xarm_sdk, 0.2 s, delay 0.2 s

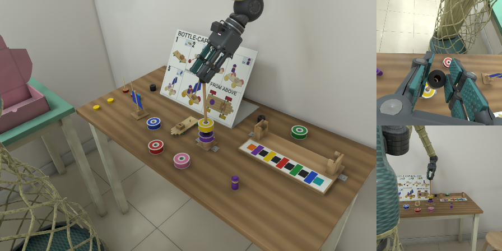R 549 -521 296, -62 36 -70, 50 87 0, 29. Camera -153 -947 721, 65 46 -61, 53 -85 -7
arm.set_servo_cartesian([549.4, -521.4, 295.8, 179.9, -45.7, 150.0])
arm.set_gripper_position(220)

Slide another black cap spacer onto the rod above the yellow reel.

arm.set_servo_cartesian([548.7, -521.6, 270.9, 179.9, -45.6, 150.0])
arm.set_gripper_position(188)
